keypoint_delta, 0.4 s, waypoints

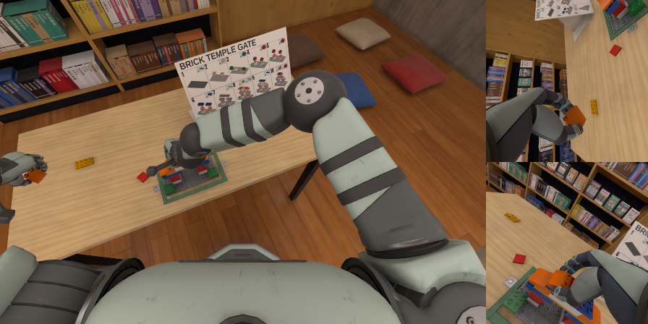R -220 570 307, -31 95 -10, -37 -2 93, 26, tips 13 20 104, 20 58 105, 5 59 105, -9 36 46. L -546 501 229, -40 91 15, -35 0 -94, 26, tips 13 -19 104, 20 -58 106, 5 -58 105, -8 -36 47. Base. Head 0 62. Camera 1423, 0 88 47, 100 0 0

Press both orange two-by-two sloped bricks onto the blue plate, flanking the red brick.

R499510499496501514507502486t503528489i498485496m500487495r500500500 L500500501504501513494501485t502475491i499513497m499512496r500500500 B500500500
